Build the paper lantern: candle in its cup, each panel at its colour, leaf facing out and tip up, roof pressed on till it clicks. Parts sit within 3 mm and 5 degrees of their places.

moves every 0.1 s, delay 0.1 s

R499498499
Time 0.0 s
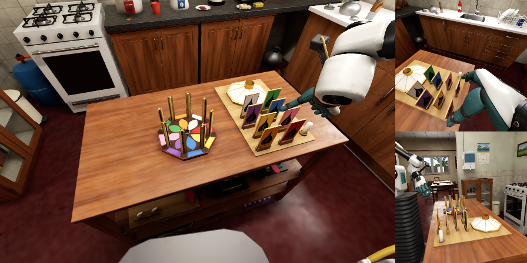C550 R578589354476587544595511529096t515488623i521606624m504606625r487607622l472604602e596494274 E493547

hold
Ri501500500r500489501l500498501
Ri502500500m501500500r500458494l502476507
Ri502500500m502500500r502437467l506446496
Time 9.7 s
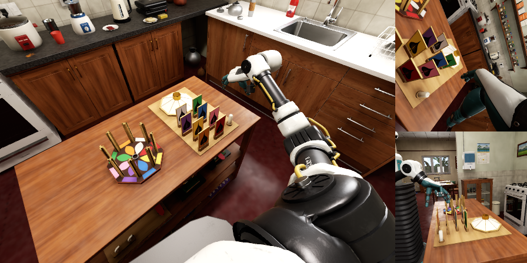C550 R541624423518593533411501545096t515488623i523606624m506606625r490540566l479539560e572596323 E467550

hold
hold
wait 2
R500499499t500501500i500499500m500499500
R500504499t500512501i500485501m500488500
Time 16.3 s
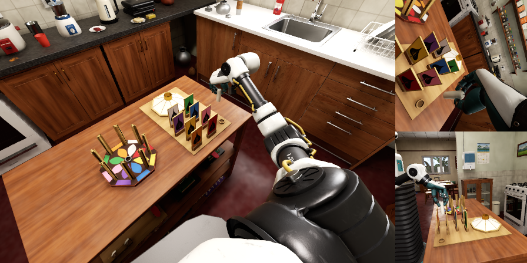C550 R524628423514593533408500539015t515530624i524560626m506558625r490542557l478542551e560601325 E465550

R446499491498497501500
R446499489498496501500
R447498489499496500500
R446498488499496500500
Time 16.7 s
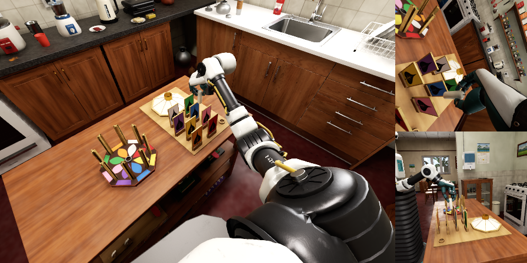C550 R501628420511594532406500535015t515530624i524560626m506558625r490542556l478542551e541606326 E465550

R446497488499496501500
R447498487499497501500
R447497486499497500500
R447497485499496500500
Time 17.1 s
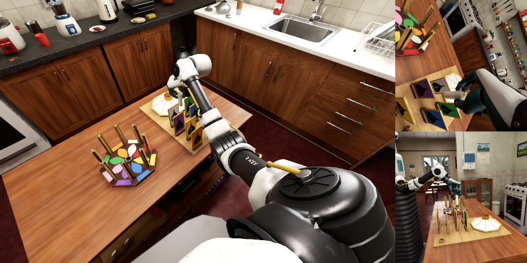C550 R478628415509595530404499529015t515530624i524560626m506558625r490542556l478542551e521607325 E465550

R449496485500496501500
R453496486500497501500
R459496486500498500500
R472497490500498500500
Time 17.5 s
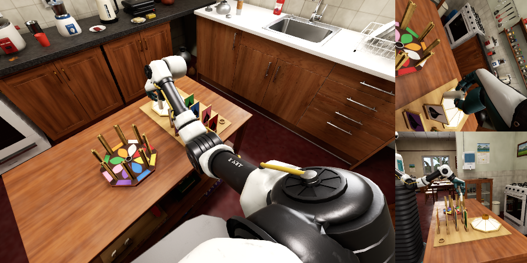C550 R456627410507595530403499524015t515530624i524560626m506558625r490542556l478542551e505603322 E465550

R487497495
R498498498
hold
hold
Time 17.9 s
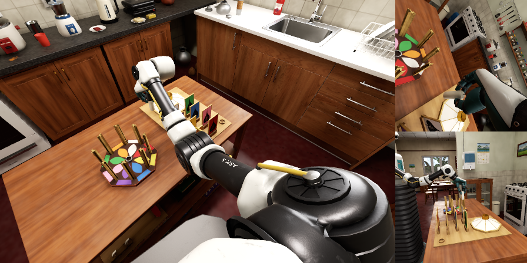C550 R449627408506595530403499522015t515530624i524560626m506558625r490542556l478542551e500602321 E465550

hold
hold
R499499498
hold
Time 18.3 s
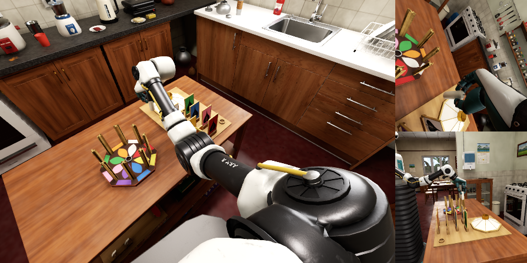C550 R449627408506595530403499522015t515530624i524560626m506558625r490542556l478542551e500602321 E465550

hold
hold
B499499503
B494495511
B488489523
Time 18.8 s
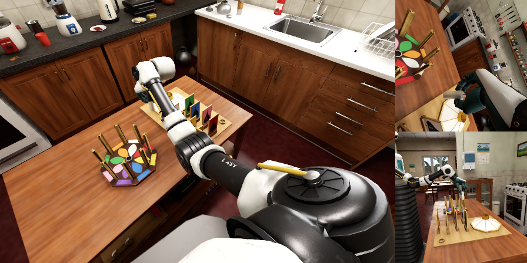C550 R449627407506595530403499522015t515530624i524560626m506558625r490542556l478542551e500602321 E465550

B482483534
B477477544
B473473553
B471470560
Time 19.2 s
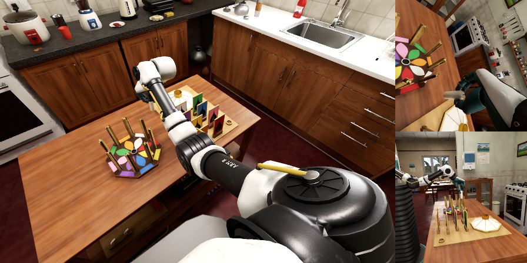C550 R449627407506595530403499523015t515530624i524560626m506558625r490542556l478542551e501602321 E465550

B469468563
B468467565
B469467564
B470469561
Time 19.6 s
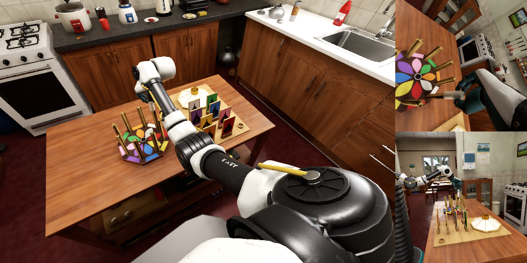C550 R449627408506595530403499523015t515530624i524560626m506558625r490542556l478542551e500602322 E465550

Rt503514496r500501499 B473473554
B476476547
B481481538
Rt502512497i498493498m499496499 B486487528
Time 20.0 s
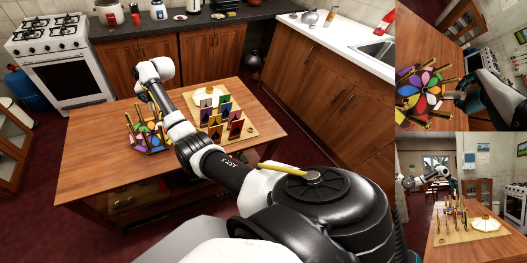C550 R448627408506595530403499522015t515530624i524560626m506558625r490543556l478542551e498602321 E465550

B493493515
hold
hold
hold
